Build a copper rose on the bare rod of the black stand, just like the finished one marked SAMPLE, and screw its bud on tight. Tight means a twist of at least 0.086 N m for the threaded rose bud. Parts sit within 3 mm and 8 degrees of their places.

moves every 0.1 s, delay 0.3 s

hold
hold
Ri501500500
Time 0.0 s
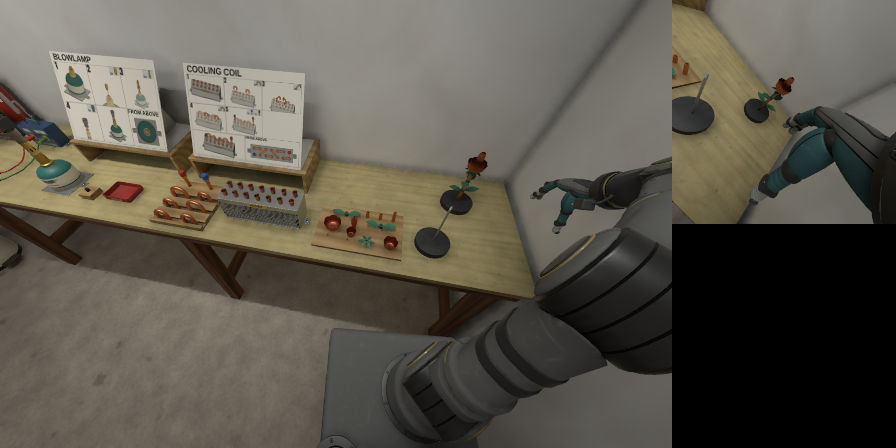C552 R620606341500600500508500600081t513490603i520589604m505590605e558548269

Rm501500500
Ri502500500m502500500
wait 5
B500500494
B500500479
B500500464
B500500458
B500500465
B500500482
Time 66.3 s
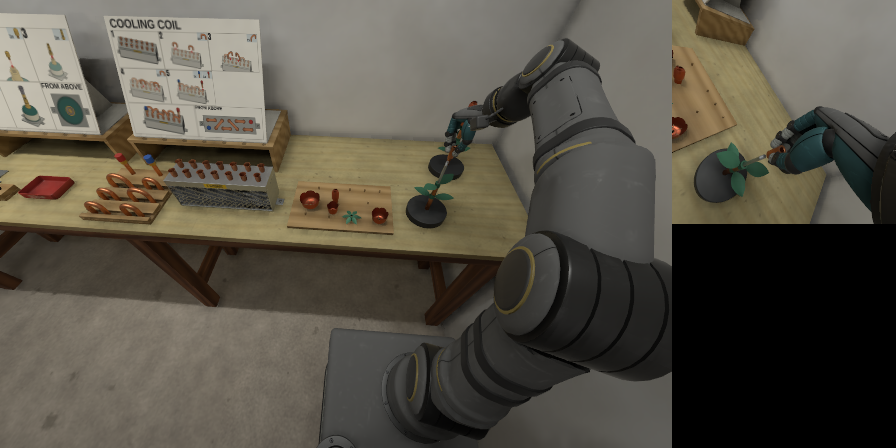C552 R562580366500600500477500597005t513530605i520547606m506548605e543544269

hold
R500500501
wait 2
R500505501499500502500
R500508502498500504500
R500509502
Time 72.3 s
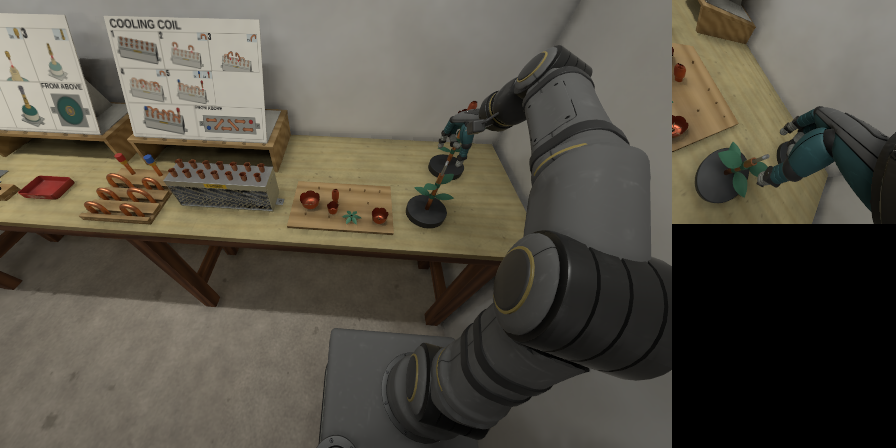C552 R562582366500600500477500597046t512500606i517580607m504537579e543544269

R500501500t500501500i500497501
R492506499500502500500t500506501i500489497
R480513498500504500500t500509498i500484490
R465522496500506500500t500512493i500486487
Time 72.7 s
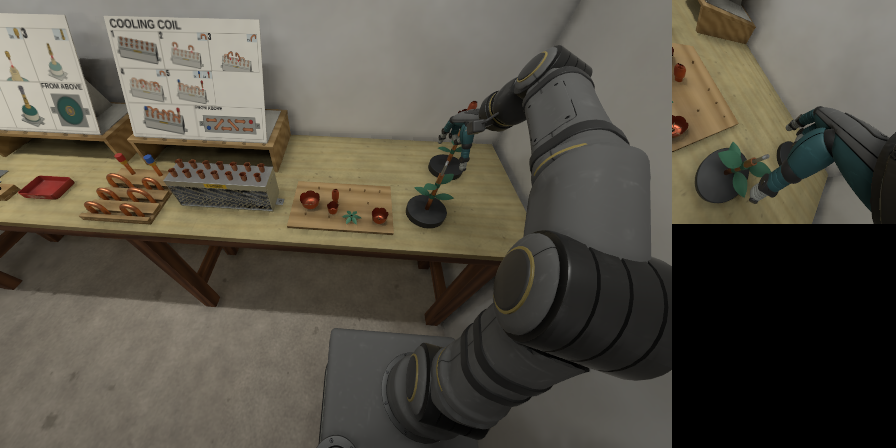C552 R562582366500600500477500597059t513490604i513588604m505536565e543544269

R454529495501508500500t500513487i500490490
R447534493500509500500t500511489i500497496
R445535493500509500500t500506494
R445535493500509500500t499501500i500498499
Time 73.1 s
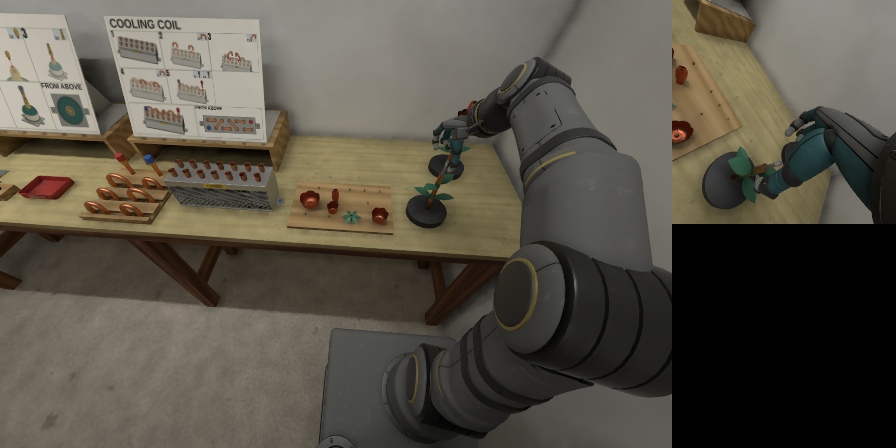C552 R556586365500600500481500598041t513500602i513571596m505536562e541544266

R445535493500509500500t500501499i500498500
R445535493500509501500t500499500i500499500
R445535493500509501500t500502499i500497500m500500499
R450532494501509501500t500501499i500499500m500500501
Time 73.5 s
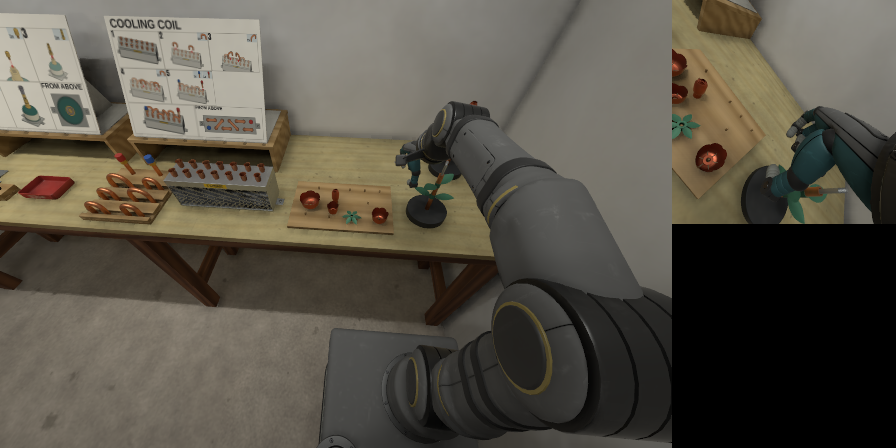C552 R537599363500600500492500600029t513510592i513567591m505536562e539544260

R457527495501508501500t500499499m500500501
R471519496t500502499i500501500
hold
R496503500500501500500
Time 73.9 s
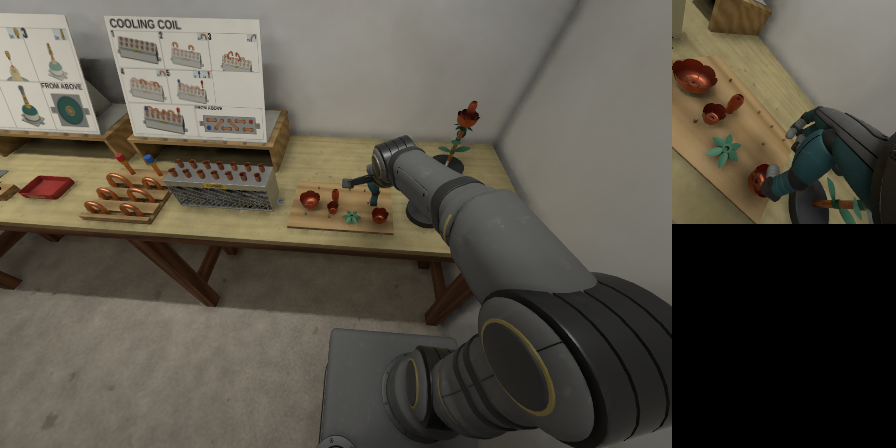C552 R517611361500600500503500600027t513511592i513564591m505536562e537544261

hold
hold
hold
hold
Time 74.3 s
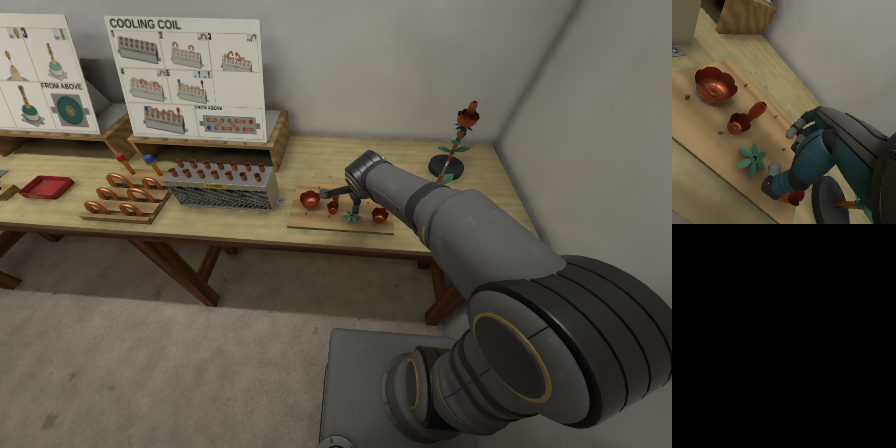C552 R510616359500600500508500600025t513513591i513565591m505536563e536544263

hold
R502500500
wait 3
R499512500
R498524500
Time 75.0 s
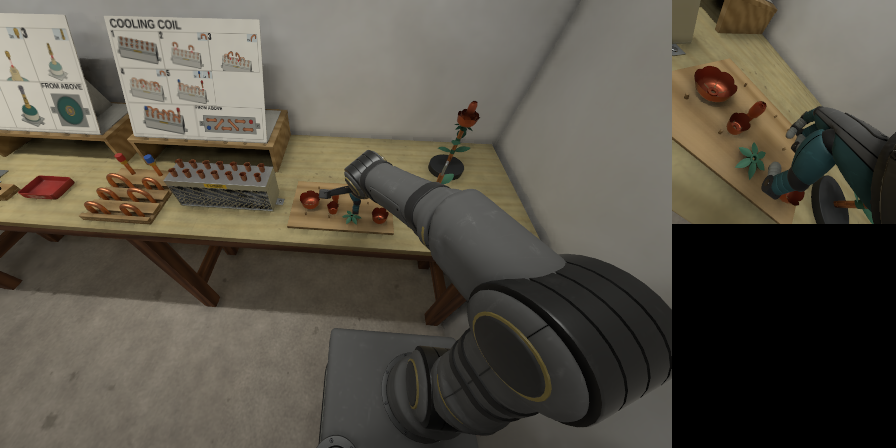C552 R510616359500600500508500600025t513513591i513565591m505536563e536544263

R497534500499500500500
R497536500
R497533500
R498527500
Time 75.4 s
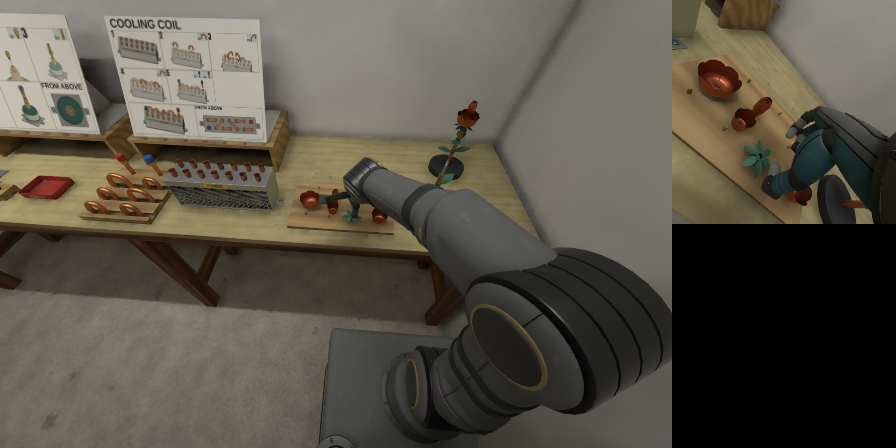C552 R510621359500600500508500600025t513513591i513565591m505536563e536544265

R499517500
hold
hold
R501500500t500502500i500497500
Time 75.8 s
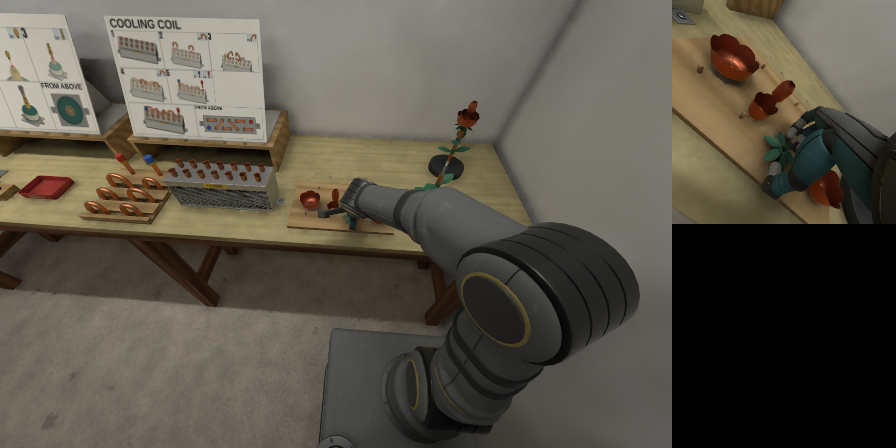C552 R509631359500600499508500600025t513513591i513565591m505536563e537545271

Rt501504500i501495500
hold
Ri500495500
Ri500495500
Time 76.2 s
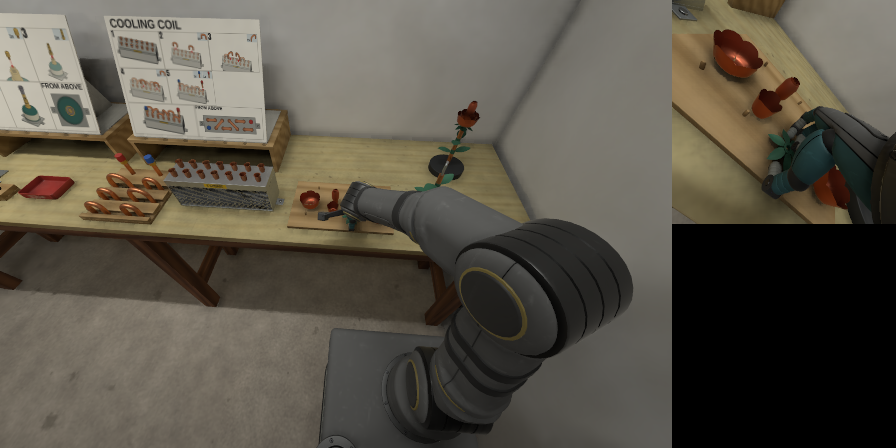C552 R508633359500600500508500600023t513514591i513564591m505536563e537545272

Rt500502500
Rt500504500i500495501
Rt500504500i500495501
Rt500499500i501495500
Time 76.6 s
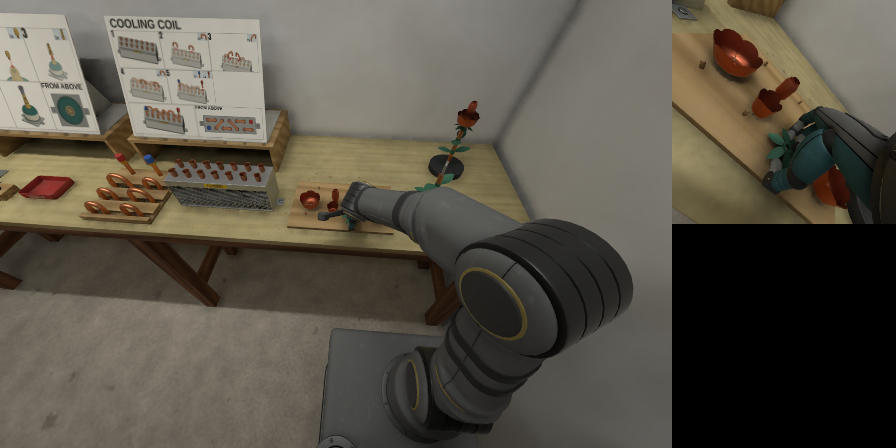C552 R509633359500600500508500600017t514517591i514558591m505536563e537545272

Ri501495500
Ri501495500
Ri500497500
Rt500504499i500499499m500500499
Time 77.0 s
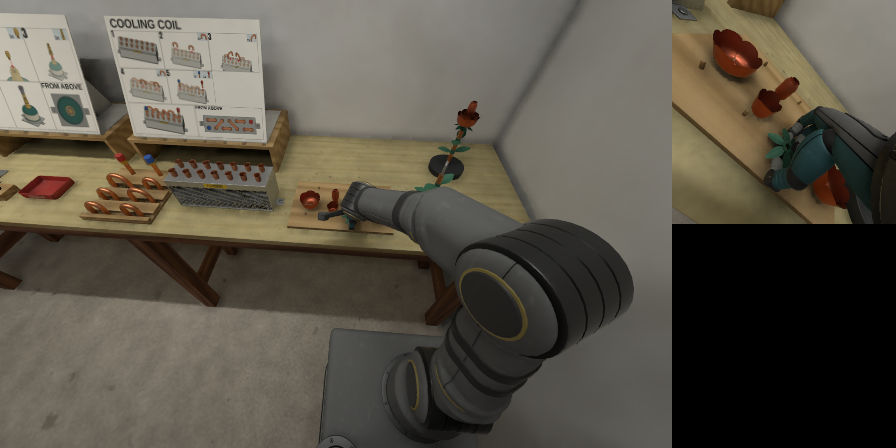C552 R509633359500600500508500600014t514519591i515553592m505536563e537545272

Rt500506499i500498498m500500497
hold
Rt501504499i501496499m500500497
Ri501496499m500500497
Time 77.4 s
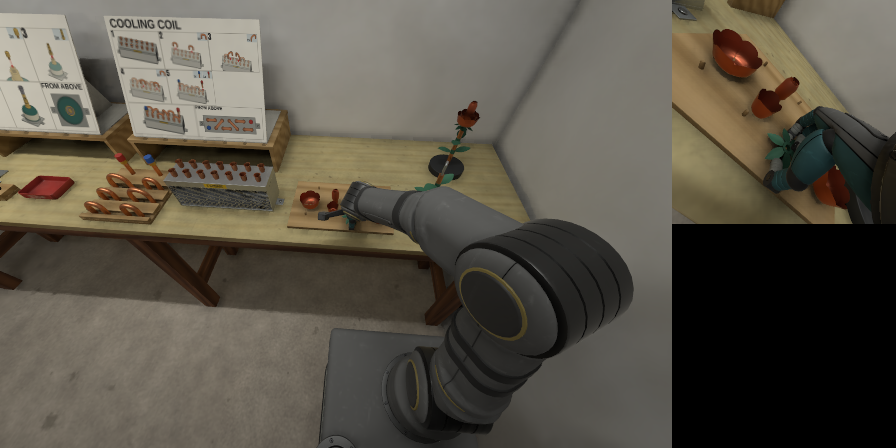C552 R509633359500600500508500600012t514519591i515551592m505536562e537545272

Rt501502499i501496499
Rt501502500i501495499m500500497
hold
R500498500t500502500m500500498
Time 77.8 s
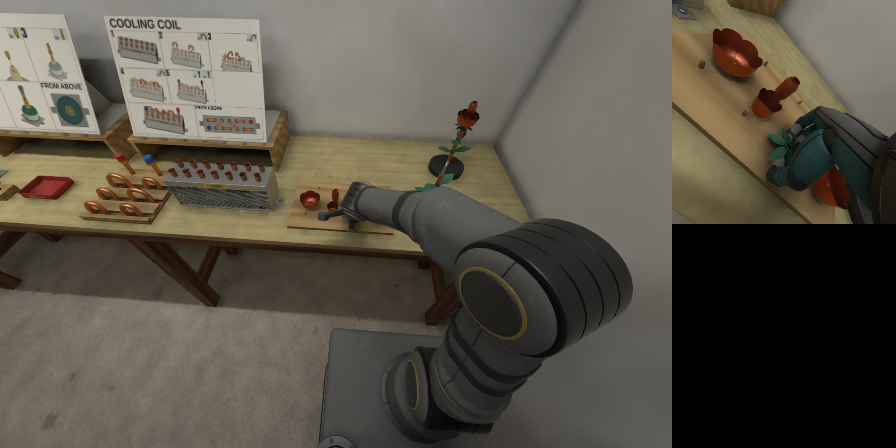C552 R509633359500600500508500600007t514524590i516550591m505537558e537545272

R500492499m500501498
R501482499
R502468500t501501499
R506456501t501503499i500495498
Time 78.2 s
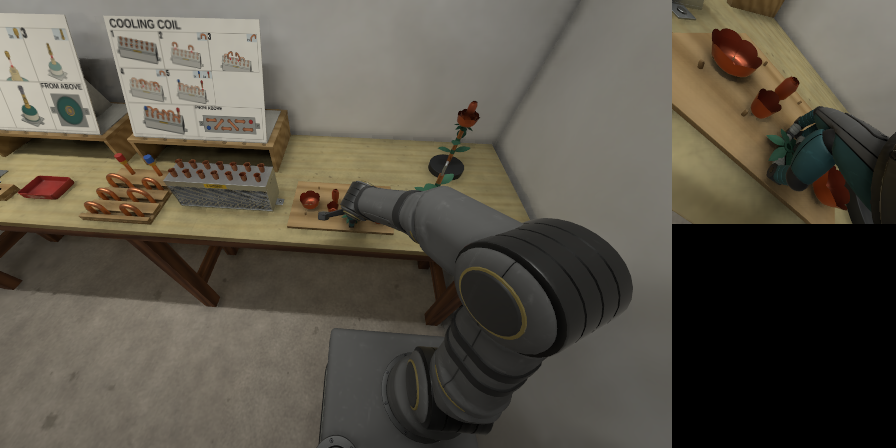C553 R509633359500600500508500600005t514525590i516549592m505537556e537545272

R517450503
R529449504
R541454506500499500500t500502499i500497499
R549459507t500501499m500500502
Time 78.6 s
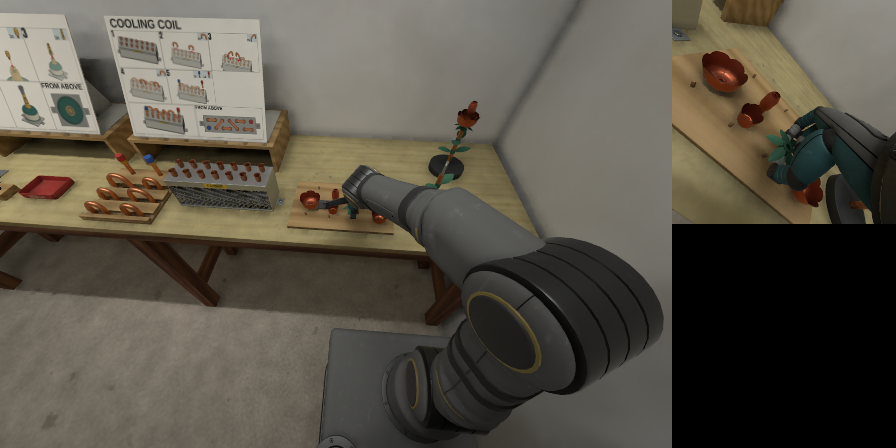C552 R510622360500600500508500600004t515526590i516547591m505538554e536544267

R554463507500498500500
R555464508
R555465508t500502499
R555466508500499499500i501496498
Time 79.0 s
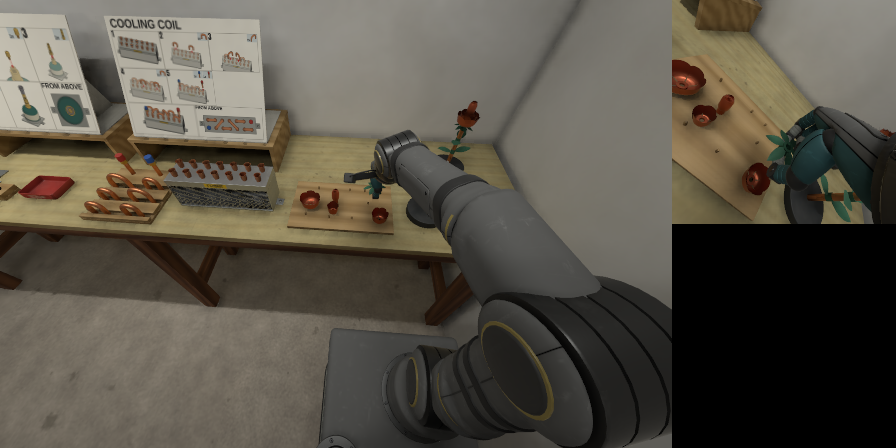C552 R522607361500600500508500600004t515526590i515547592m505537554e537544260

R555469507500498500500t500503499
R555474507i501495498m500500499
R551482507500498500500
R545490507
